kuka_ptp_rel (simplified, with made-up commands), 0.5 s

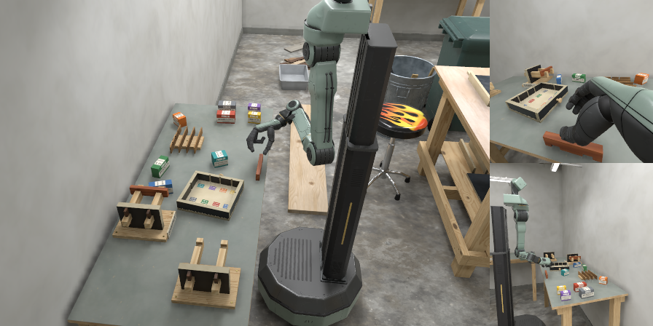R joints 71 -22 120 62 -108 -42, 309 -51 117, 15 67 -73, 99 -4 16, 40, tips 20 26 149, 30 86 150, 8 85 150, -13 48 80. Torso joints 760. Base. Camera 185 1459 1237, 10 -78 -62, -99 -12 0

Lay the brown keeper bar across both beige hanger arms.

PTP_REL {A1 2.12, A2 -3.90, A3 -0.65, A4 -3.59, A5 5.29, A6 -4.48}
GRIP(40.4)
